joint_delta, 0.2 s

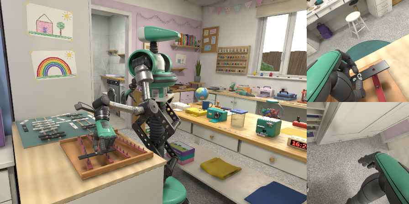R joints -15 8 0 138 0 -97 0, 316 -242 64, -24 -14 -96, 97 1 -24, 96, tips 15 -12 123, 21 106 124, 4 106 125, -13 107 122, -28 104 102. L joints -19 20 77 97 -5 -88 79, -3 755 71, 14 19 -97, 82 -57 1, 8, tips 18 -31 107, 18 -62 109, 6 -45 63, -10 -43 56, -22 -42 51. Torso joints 322. Base. Camera -434 1376 442, 30 -93 -20, -95 -31 3

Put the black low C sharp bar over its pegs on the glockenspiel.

Rt500500500 L500500499498499503500492t500490494i502511494m500500500r500500500l500500500 B500500500
